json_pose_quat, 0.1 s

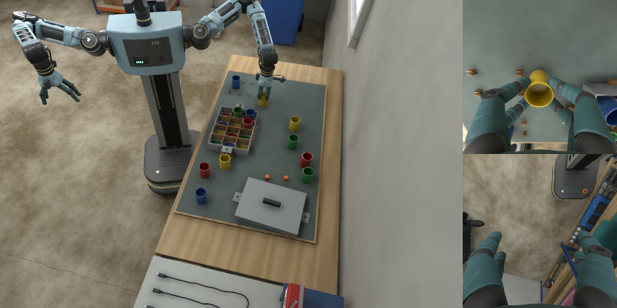R 296 -369 232, 0 0 -100, 0 100 0, 112, tips 19 -66 131, 19 66 131, -19 66 131, -19 -66 131. L 214 525 75, 0 0 -100, 94 -35 0, 25, tips 19 20 131, 19 -21 131, -19 -23 131, -19 20 131. Base. Camera 1359 204 1135, -60 8 -80, 13 99 1
{"right": {"position": [0.296, -0.369, 0.232], "rotation": [0.001, 0.000, -1.000, 0.000], "gripper": 0.112, "thumb": [0.019, -0.066, 0.131], "index": [0.019, 0.066, 0.131], "middle": [-0.019, 0.066, 0.131], "ring": [-0.019, -0.066, 0.131]}, "left": {"position": [0.214, 0.525, 0.075], "rotation": [0.001, 0.821, 0.571, 0.000], "gripper": 0.025, "thumb": [0.019, 0.020, 0.131], "index": [0.019, -0.021, 0.131], "middle": [-0.019, -0.023, 0.131], "ring": [-0.019, 0.020, 0.131]}, "base": [0.000, 0.000, 0.000]}

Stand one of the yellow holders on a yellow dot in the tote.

{"left": {"position": [0.223, 0.516, 0.112], "gripper": 0.010, "thumb": [0.018, 0.010, 0.128], "index": [0.019, -0.006, 0.126], "middle": [-0.019, -0.008, 0.126], "ring": [-0.019, 0.007, 0.126]}}
